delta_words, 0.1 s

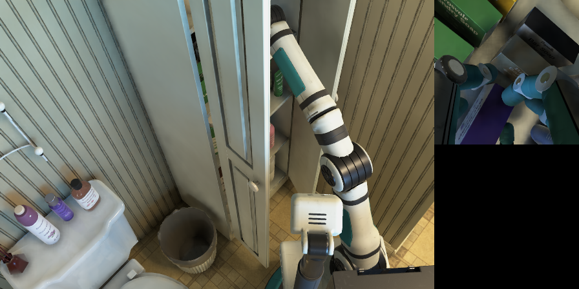R -93 996 923, -56 75 35, 73 25 64, 58, tips 0 -28 147, 6 -2 134, 17 23 147, -32 45 147, -50 -16 147. Camera 2146, -8 85 51, 100 10 0

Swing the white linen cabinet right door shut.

R up 1 near 1 close 1t500500500i514495509m500500500r500500501l500500500
